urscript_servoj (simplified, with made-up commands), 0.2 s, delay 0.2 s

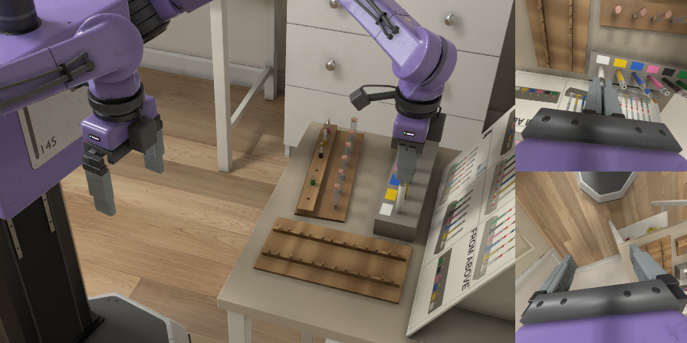R joints 135 43 77 125 94 106 -136, 332 -99 236, 0 0 -100, 0 100 0, 94. L joints 126 27 37 73 -23 -86 60, 604 254 129, 0 0 -100, -20 98 0, 7. Torso joints 645. Base. Camera 874 -639 856, -41 66 -63, 85 52 -1
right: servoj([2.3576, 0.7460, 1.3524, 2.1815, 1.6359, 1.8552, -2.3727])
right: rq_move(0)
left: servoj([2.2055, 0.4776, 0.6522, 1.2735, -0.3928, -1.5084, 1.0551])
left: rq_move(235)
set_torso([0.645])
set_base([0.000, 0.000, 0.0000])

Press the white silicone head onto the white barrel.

left: servoj([2.2006, 0.4771, 0.6501, 1.2745, -0.3968, -1.4994, 1.0518])
left: rq_move(195)
set_base([0.000, 0.000, 0.0001])
